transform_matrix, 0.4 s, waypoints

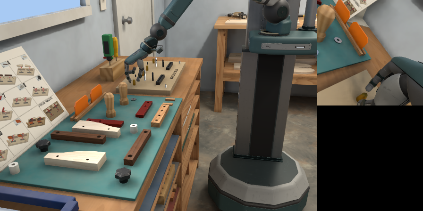R 338 -611 854, 1 -4 -100, 40 -92 5, 11, tips 15 29 124, 15 65 125, 6 43 73. Base. Camera 1604 -181 1284, -89 -22 -39, -23 97 -3
matrix: 0.917 0.398 0.015 0.338 0.399 -0.916 -0.043 -0.611 -0.004 0.046 -0.999 0.854; gripper: 0.011; thumb: 0.015 0.029 0.124; index: 0.015 0.065 0.125; middle: 0.006 0.043 0.073
base: 0.000 0.000 0.000

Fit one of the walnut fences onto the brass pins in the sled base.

matrix: 0.917 0.398 0.014 0.338 0.398 -0.916 -0.043 -0.611 -0.004 0.045 -0.999 0.869; gripper: 0.010; middle: 0.007 0.044 0.074
